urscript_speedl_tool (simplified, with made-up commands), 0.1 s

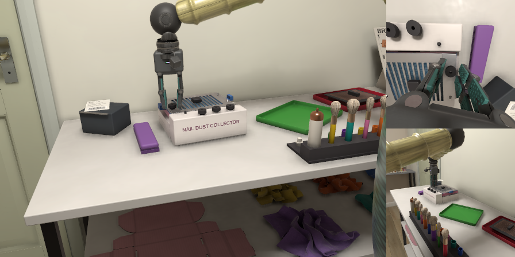R -76 278 941, 0 100 0, -100 0 -2, 32. Base. Camera 387, -2 37 93, 100 4 0

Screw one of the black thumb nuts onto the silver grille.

speedl(in_tool([0.001, 0.003, 0.001, 0.00, 0.00, -1.95]), a=5)
rq_move(183)
set_base([0.000, 0.000, 0.00])
